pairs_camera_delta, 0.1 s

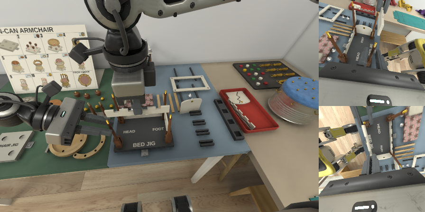R -53 5 311, 0 66 75, -11 -75 65, 4. L -146 60 361, 87 25 42, 10 75 -66, 22. Base. Head -6 49. Camera 444, 0 -66 -75

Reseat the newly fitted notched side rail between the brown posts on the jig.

R: position x=+0 y=+5 z=+5 rotation rx=-0.2 ry=+0.0 rz=+0.0 grip=-4 | L: position x=-3 y=+3 z=+1 rotation rx=-0.5 ry=-1.1 rz=+1.0 | base forward=+0 left=+0 turn_left=+0.0
